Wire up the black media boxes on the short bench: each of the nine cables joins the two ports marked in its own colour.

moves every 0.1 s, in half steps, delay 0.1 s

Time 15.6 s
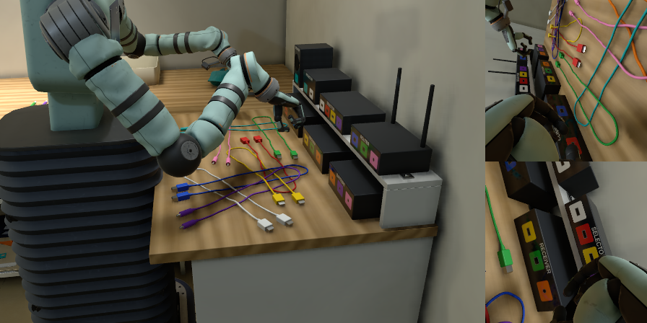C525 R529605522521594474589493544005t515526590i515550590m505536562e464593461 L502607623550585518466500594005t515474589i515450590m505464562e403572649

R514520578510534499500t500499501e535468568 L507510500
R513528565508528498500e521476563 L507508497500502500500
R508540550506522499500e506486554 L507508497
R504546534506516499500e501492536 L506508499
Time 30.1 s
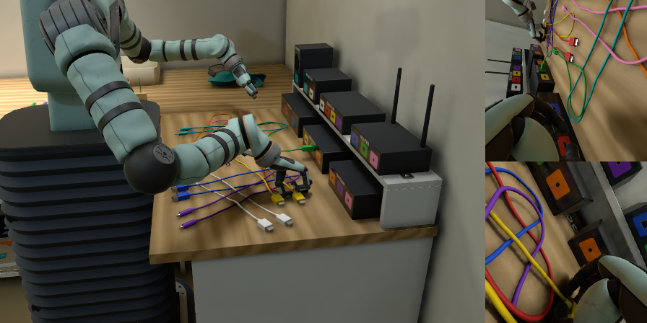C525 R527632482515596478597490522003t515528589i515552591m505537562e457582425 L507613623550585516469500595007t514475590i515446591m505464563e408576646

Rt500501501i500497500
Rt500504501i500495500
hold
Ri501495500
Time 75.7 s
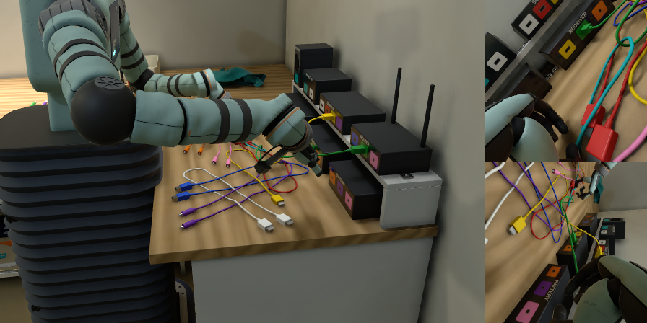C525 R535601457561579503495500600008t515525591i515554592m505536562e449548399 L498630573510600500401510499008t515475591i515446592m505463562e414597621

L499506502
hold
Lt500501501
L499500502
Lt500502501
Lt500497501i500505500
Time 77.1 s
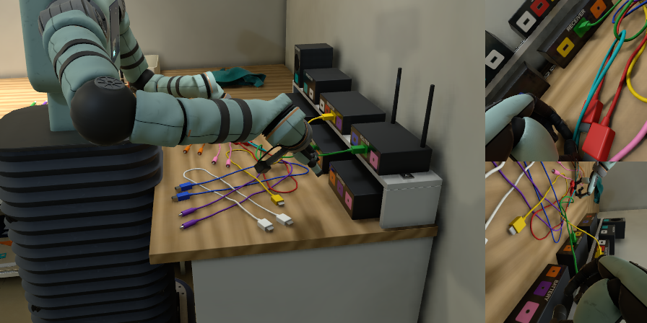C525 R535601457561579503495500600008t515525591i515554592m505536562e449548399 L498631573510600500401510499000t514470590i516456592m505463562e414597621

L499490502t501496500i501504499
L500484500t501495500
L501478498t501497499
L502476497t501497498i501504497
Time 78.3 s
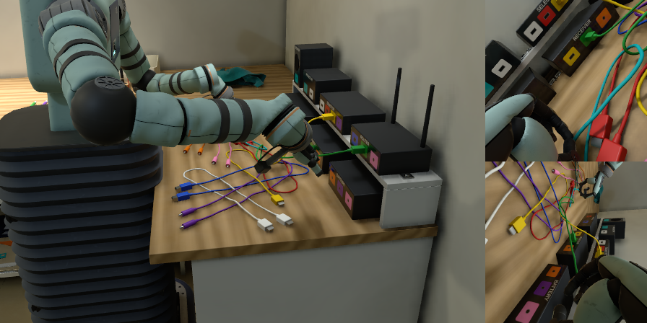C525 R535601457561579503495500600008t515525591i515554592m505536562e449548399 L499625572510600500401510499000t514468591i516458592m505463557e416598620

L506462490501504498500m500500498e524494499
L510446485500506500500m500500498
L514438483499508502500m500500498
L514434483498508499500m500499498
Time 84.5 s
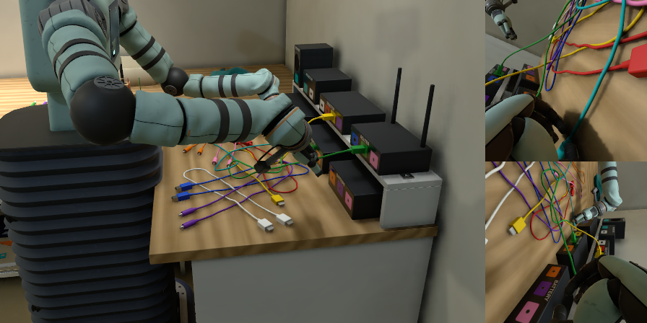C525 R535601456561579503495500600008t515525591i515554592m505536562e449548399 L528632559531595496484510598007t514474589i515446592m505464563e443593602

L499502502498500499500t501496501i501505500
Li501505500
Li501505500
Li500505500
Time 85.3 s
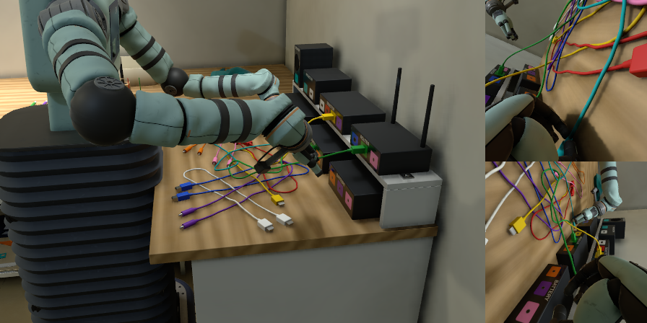C525 R535601456561579503495500600008t515525591i515554592m505536562e449548399 L528632559532595495484510598000t514471590i516454592m505464563e443593602

Lt502491495i502508494m500500497
Lt502487493i502512492
L497496501t502488494i502512493m500500497
L497490501t502489495m500500497
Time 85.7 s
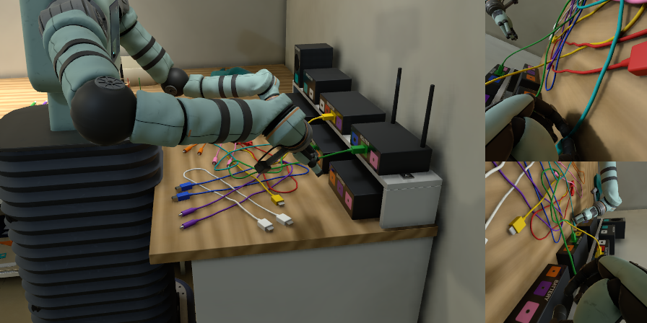C525 R535601457561579503495500600008t515525591i515554592m505536562e449548399 L528632559532595495484510598000t514469588i517456590m505464560e443593602

L496482502t502491496i501510495
L496474502t502494498i501506497m500500497
L499468502t501495499i500505498
L499466502i500506497m500500497
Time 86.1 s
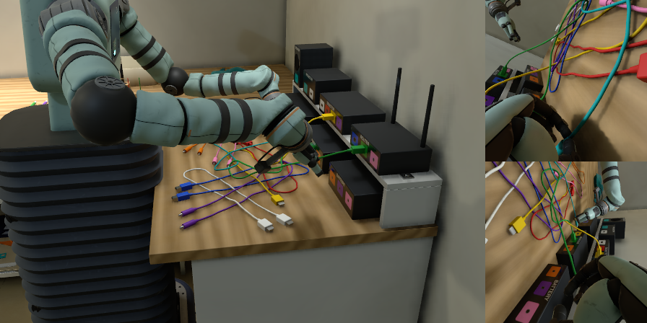C525 R535601457561579503495500600008t515525591i515554592m505536562e449548399 L528628559532595495484510598000t514469589i517456591m505463556e443593603

L499478502t501494498
Lm500500498
L497496501
hold
L498492503m500499499
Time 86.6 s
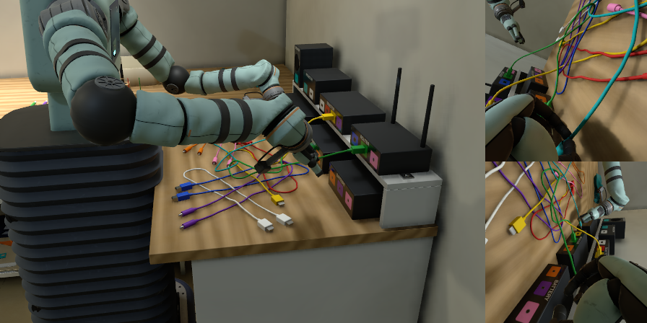C525 R535601456561579503495500600008t515525591i515554592m505536562e449548399 L528625559532595495484510598000t514469590i516456592m506463554e444592604

L497466508500498500500
L498436518499494502500e509490515
L496430550500486504500
L495436582497480508500t502493497i502507496
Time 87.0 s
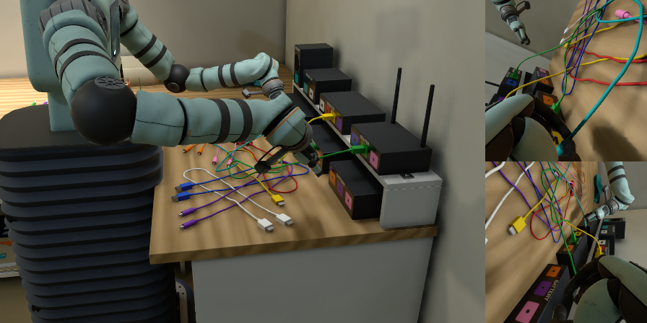C525 R535601456561579503495500600008t515525591i515554592m505536562e449548399 L528618560531595496482510598000t514469590i516456592m506463553e444591606

L494444601496474509500t502492496i502508495
L493452607496472509500t502490495i501510494
L493454607496472509500t502489494i500511493e485478552
L495454604496474509500t502488493i502512492e489476547
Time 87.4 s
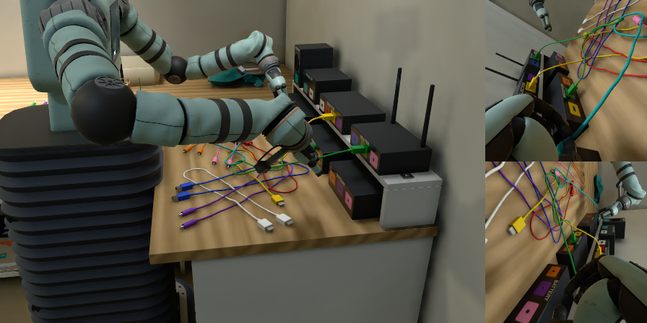C525 R535601457561579503495500600008t515525591i515554592m505536562e449548399 L527606581526597499464511592000t514469590i516456592m506463553e442586619

L499462590497490508500t503486493i503513491
L506474565497508508500t502488494i502511493
L514494516498528506500t502492496i502508495
L521510475501540503500t502493497i502507496
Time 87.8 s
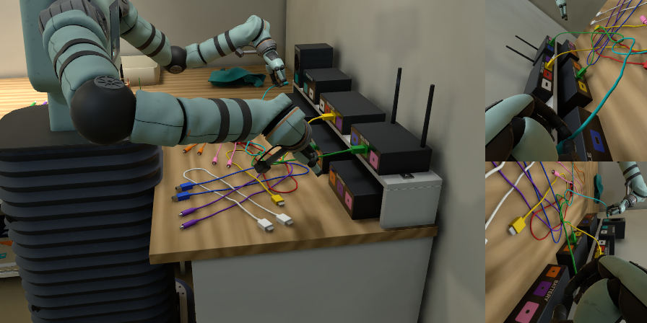C525 R535601457561579503495500600008t515525591i515554592m505536562e449548399 L526598600520598498456511589000t514469590i516456592m506463553e441580628

L530512472501532498500t502491496i502509495
L535506487501516498500t502490495i501510494
L521502497t502488494i500511493
Lt503487493i502512491
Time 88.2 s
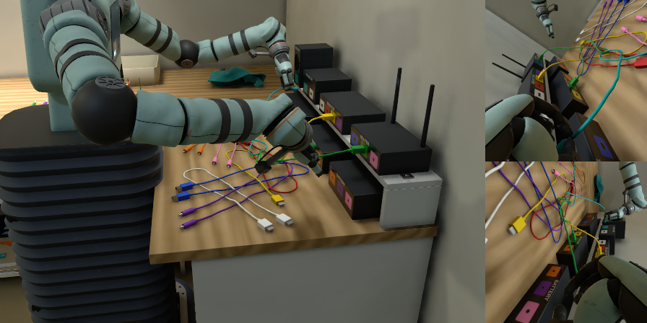C525 R535602457561579503495500600008t515525591i515554592m505536562e449548399 L533601596518598494476510597000t514469590i517456592m506463553e452575623

Lt502488494i502511492
Lt502492496i502508495
Lt502493497i501507496
L502498504498496506500
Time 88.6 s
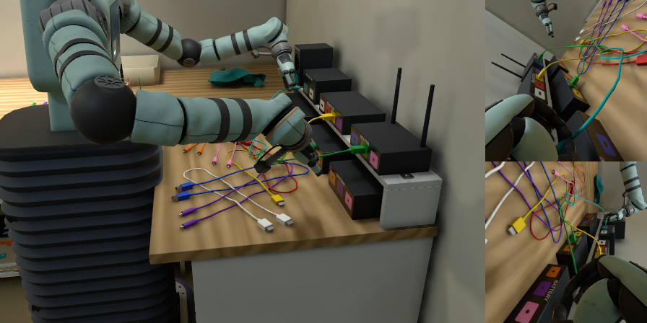C525 R535601457561579503495501600008t515525591i515554592m505536562e449548399 L534601596518598494477510597000t513469590i516456592m506463553e452574623

L506500506498494511500
L504500505497496508500
hold
L502496501
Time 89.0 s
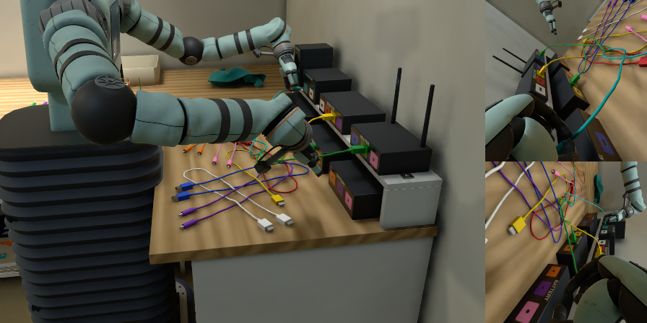C525 R535601457561579503495500600008t515525591i515554592m505536562e449548399 L535601597513599493473510596000t513469591i516456592m506463553e454573622

L504496500
L506496502
L509496501
L509494501
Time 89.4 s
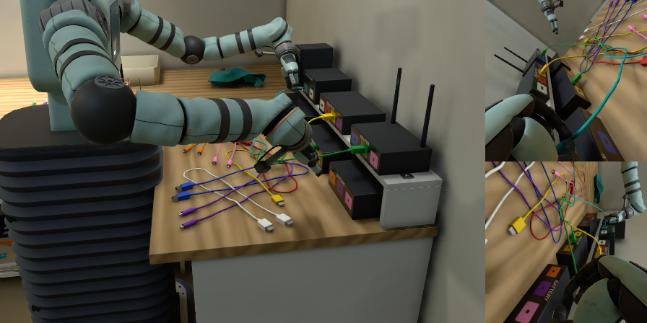C525 R535601457561579503495501600008t515525591i515554592m505536562e449548399 L536601597513599493473510596000t513469591i516456592m506463553e456572621

L509494501
Lt502491496i502508495
Lt502490495i502510494
Lt502488494i502511493
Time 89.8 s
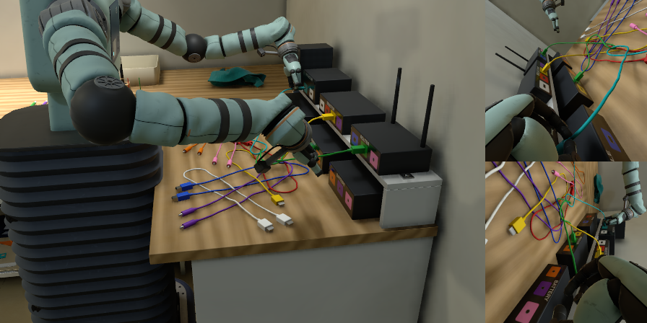C525 R535601457561579503495500600008t515525591i515554592m505536562e449548399 L538601597513599493473510596000t514469591i516456592m506463553e457570620

Lt502487493i503512491
L502496501t503485492i503514490
L504496500
L509496501
L512496500
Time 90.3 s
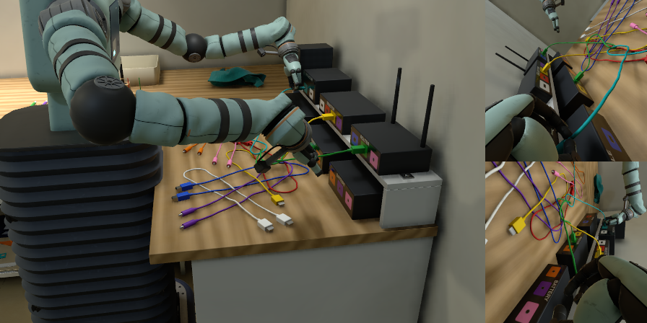C525 R535601457561579503495500600008t515525591i515554592m505536562e449548399 L538601597513599493473510596000t514469591i516456592m506463553e458570620

L513498501
L509498504
hold
L502498501
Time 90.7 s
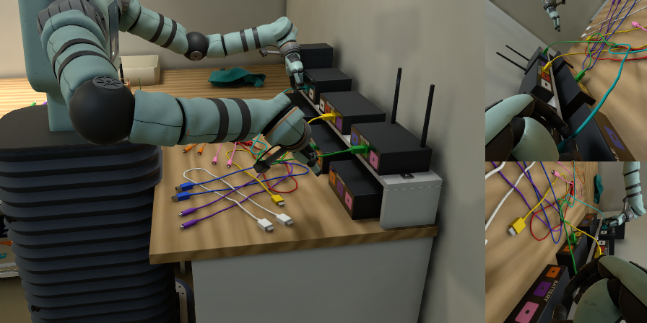C525 R535601457561579503495500600008t515525591i515554592m505536562e449548399 L540601597513599493473510596000t515469590i516456592m506463553e460569619

L498498499
hold
hold
hold
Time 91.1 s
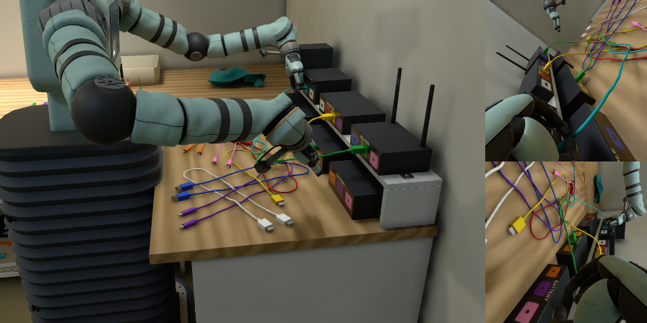C525 R535601457561579503495501600008t515525591i515554592m505536562e449548399 L540601597513599493473510596000t515469590i516456592m506463553e459569619

R497474501 Lt501487493i503512491m500500501
R497454501 Lt500494496i501503495m500501504
R500466500 Lt499503499i499494498m500501505
R500486500 L498494499t500506500i499490499m500501505
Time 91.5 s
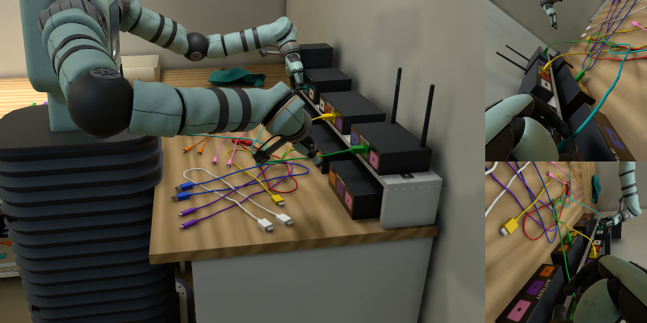C525 R535596457561579503495501600008t515525591i515554592m505536562e449545398 L540601597513599493473510596000t515469590i516455592m506463555e459569619

L483474496t500506501i499490501
L463458498501500498500t500505501i499494501m500500502
R496496502501500498500 L435464508502496494500t500502500i500499500m500499504
L414480523506490487500e416548549
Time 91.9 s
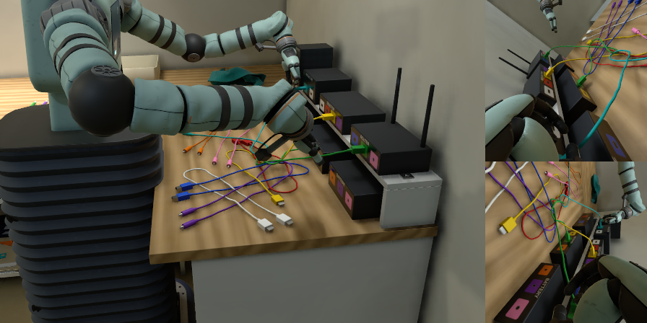C525 R535595456561579503495500600008t515525591i515554592m505536562e449544398 L535595596514599494473510596008t515475590i515445592m506464559e456570623

R496496502 L418500547513482475500t500499500e398558541
L433516571520476465500e388560530
L445524586523472460500e386558515
L454526587527472462500e392554497
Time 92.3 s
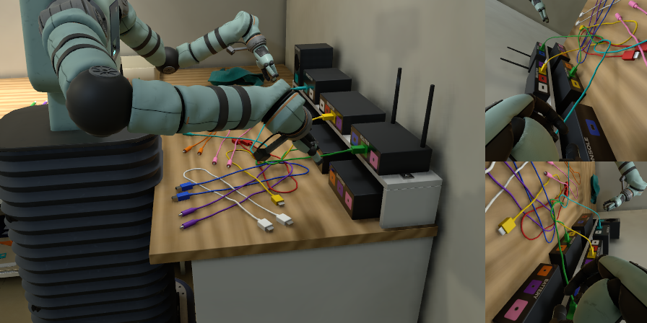C525 R535595457562579503495500600008t515525591i515554592m505536562e449544398 L519596608535593509460506592008t515475590i515446591m506463562e434582631

L462524578526476467500
L469520563523482472500
L481510537515488484500
L492502512
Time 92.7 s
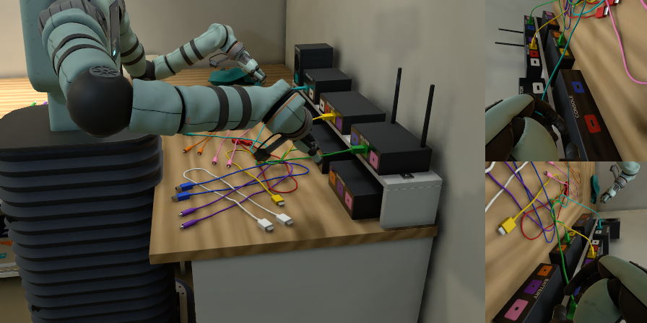C525 R535595457562579503495500600008t515525591i515554592m505536562e449544398 L512601624551580532446501584007t515475590i515446591m506463562e413592629

hold
hold
hold
hold
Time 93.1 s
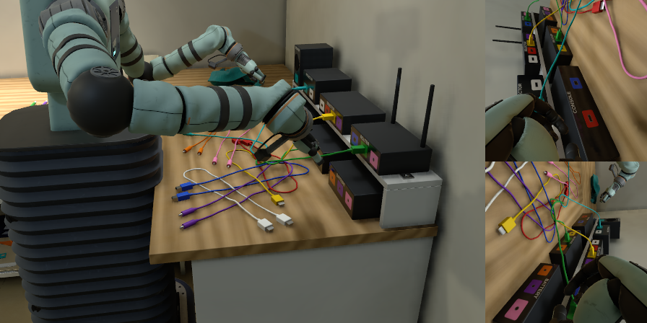C525 R535595457562579503495500600008t515525591i515554592m505536562e449544398 L512601625552579534445500584007t515475590i515446591m506463562e411593629

R497496498
L497498498
R498496499
hold
hold
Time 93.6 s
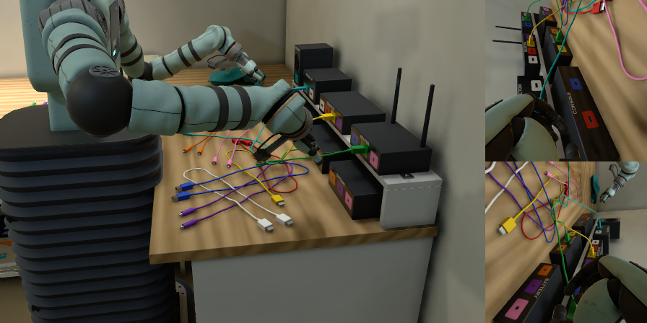C525 R535595456562579503495500600008t515525591i515554592m505536562e449544398 L511601624552579534445500584007t515475590i515446591m506463562e411593628

B500504500
B500517500
L497498505 B499532499
B499542499
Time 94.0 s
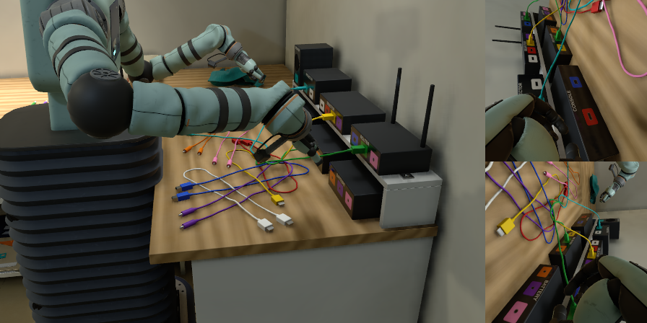C525 R535596459561579504495499600008t515525591i515554592m505536562e449544401 L511601627551579534445499584007t515475590i515446591m506463562e411593631

B499543500
B499536500
B500521500
hold
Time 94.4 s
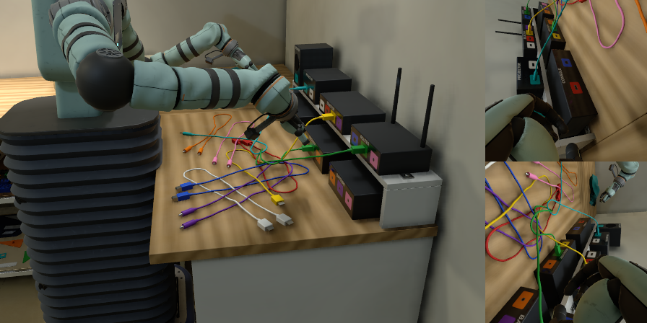C525 R531594480562579502495501600008t515525591i515554592m505536562e445544418 L508602648552579533446501584007t515475590i515446591m506463562e408593649

B500500500
B500501499
R495494504500500500500 B500503500
B500504500
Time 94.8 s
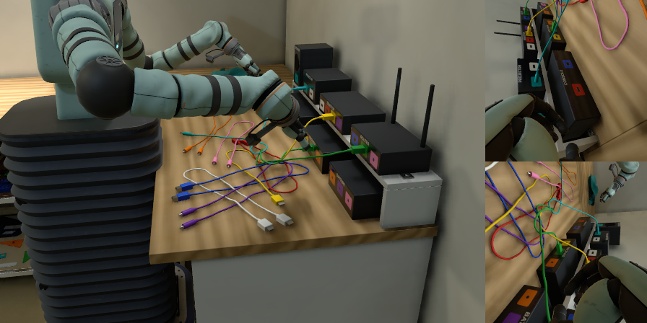C525 R531596477561579504495499600008t515525591i515554592m505536562e445544420 L508601645552579534446499584007t515475590i515446591m506463562e408593651

B500505500
B500506500
B500507500
B500508500
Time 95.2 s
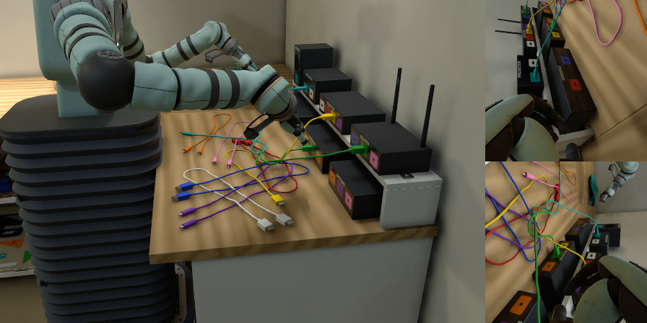C525 R531595481561579503495500600008t515525591i515554592m505536562e445544422 L508601649552579533446500584007t515475590i515446591m506463562e407593653

B499508500
B499508500
B500509500
B500510499
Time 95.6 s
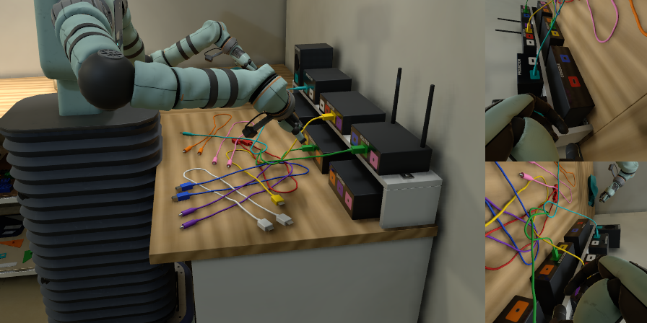C525 R530595484562579503495500600008t515525591i515554592m505536562e444544426 L507601653552579534446500584007t515475590i515446591m506463562e407593656

B500510499
B500510500
B500511500
B500511500
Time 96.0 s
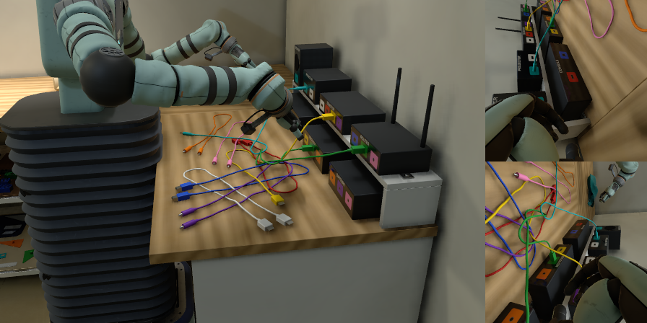C525 R529595489561579503495500600008t515525591i515554592m505536562e443544430 L506601657552579534446500584007t515475590i515446591m506463562e406593661

B500511500
B499510500
B499510500
B500510500
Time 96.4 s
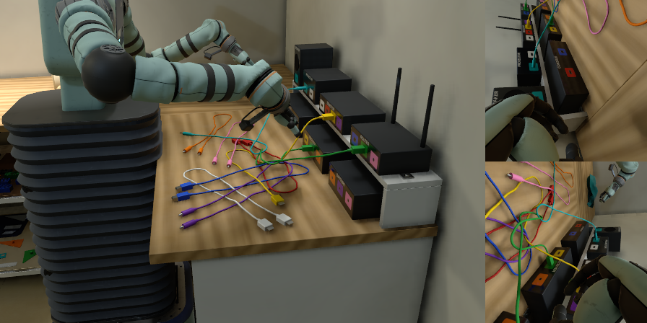C525 R529595493561579503495500600008t515525591i515554592m505536562e442544435 L506601662552579533446500584007t515475590i515446591m506463562e406593665

B500509500
B500508500
B500508500
B500508500
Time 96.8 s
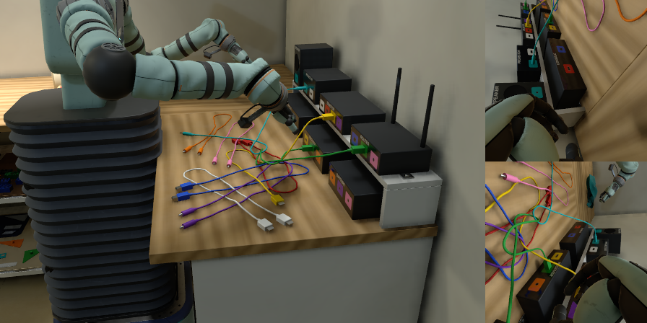C525 R528595497561579503495500600008t515525591i515554592m505536562e442544439 L505601665552579533446500584007t515475590i515446591m506463562e405593669

B500507500
B500506500
B500505500
B500504500
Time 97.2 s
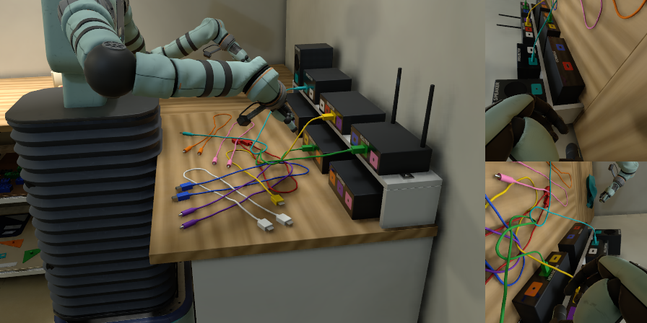C525 R527595500561579503495500600008t515525591i515554592m505536562e441544442 L504601668552579533446500584007t515475590i515446591m506463562e404593672

B500503500
hold
hold
hold
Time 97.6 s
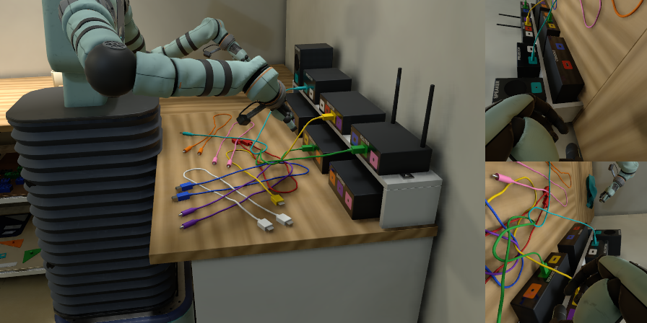C525 R527595501561579503495500600008t515525591i515554592m505536562e441544443 L504601670552579533446500584007t515475590i515446591m506463562e404593674

B500501499
hold
hold
B500501501
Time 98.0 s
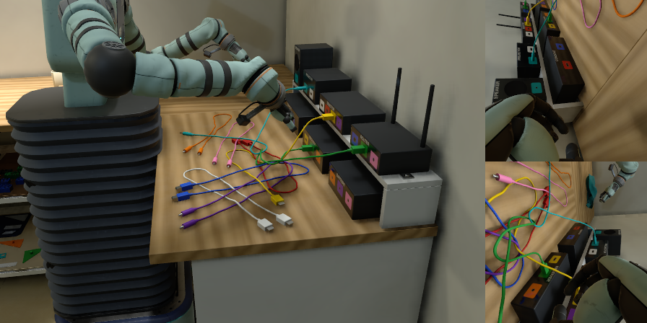C525 R527595501561579503495500600008t515525591i515554592m505536562e441544443 L505601669552579533446500584007t515475590i515446591m506463562e404593674

B500502500
B500503500
B500503500
B500503500
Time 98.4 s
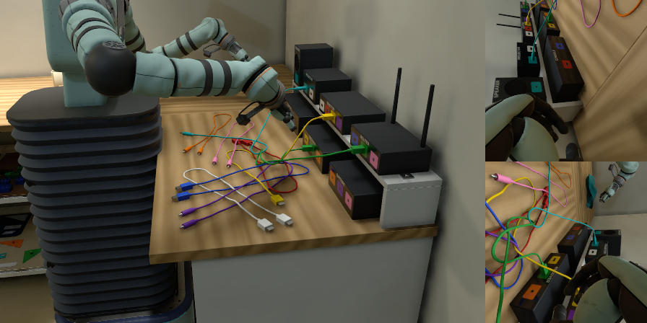C525 R527595502561579503495500600008t515525591i515554592m505536562e441544444 L504601670552579534446500584007t515475590i515446591m506463562e404593675

B500503500
B499504500
B499504500
B500504500
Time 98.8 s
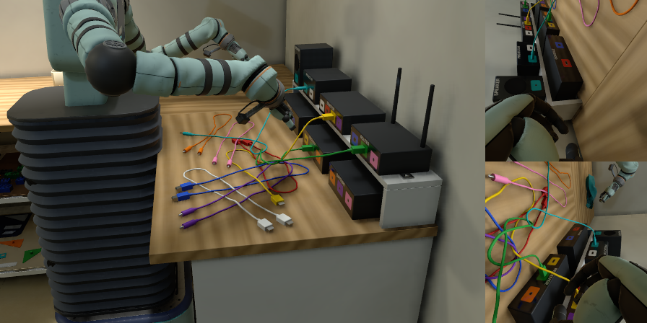C525 R527595503561579503495500600008t515525591i515554592m505536562e440544445 L504601672552579533446500584007t515475590i515446591m506463562e404593676

B500504500
B500505500
B500505500
B500505500
